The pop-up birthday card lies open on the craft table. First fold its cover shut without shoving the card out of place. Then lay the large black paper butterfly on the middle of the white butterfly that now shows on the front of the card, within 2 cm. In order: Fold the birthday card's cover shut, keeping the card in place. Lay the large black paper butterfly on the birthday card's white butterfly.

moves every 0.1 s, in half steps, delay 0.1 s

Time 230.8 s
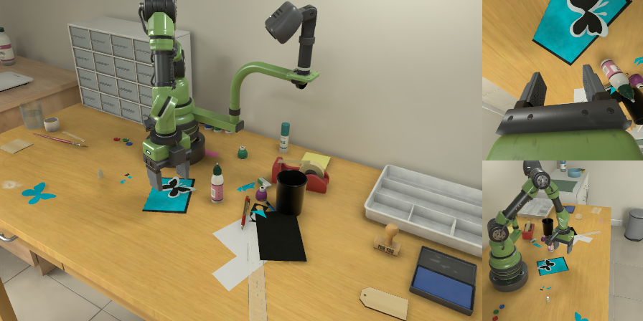C531 R459630439500600500572500569063

hold
hold
hold
hold
hold
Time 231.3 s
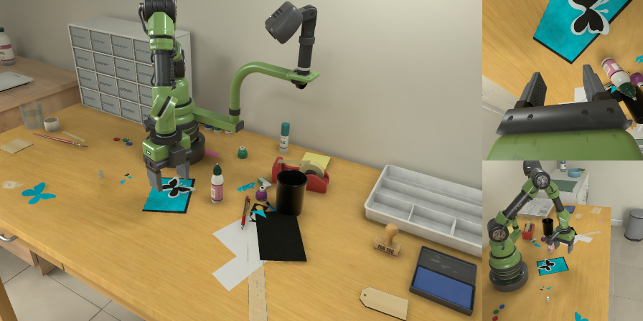C531 R459630439500600500572500569063

hold
hold
hold
hold
hold
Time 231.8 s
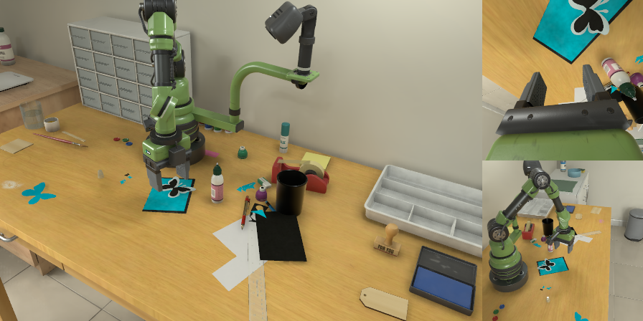C531 R459630439500600500572500569063

done
